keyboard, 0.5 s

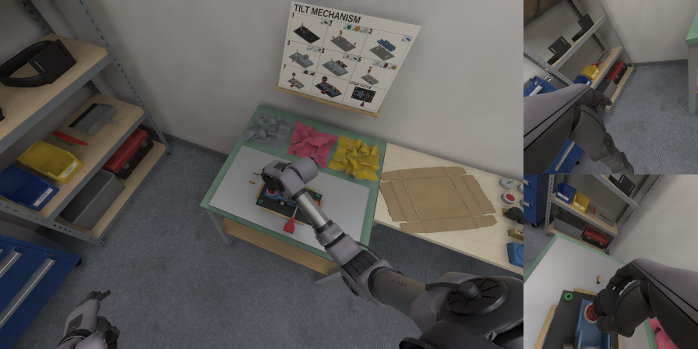R 42 797 418, 0 100 -1, -71 1 70, 45, tips 15 16 124, 23 76 125, 5 76 125, -11 40 61, -27 38 55. L -447 779 -23, 0 100 0, 58 0 -81, 96, tips 15 12 123, 26 -105 124, 5 -106 125, -16 -106 122, -40 -102 103. Base. Head -36 60. Camera 1668, 0 87 50, 100 0 0

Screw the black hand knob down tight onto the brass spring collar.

R> w2 e60 x15 ring 0 1 -3 little 0 1 -2
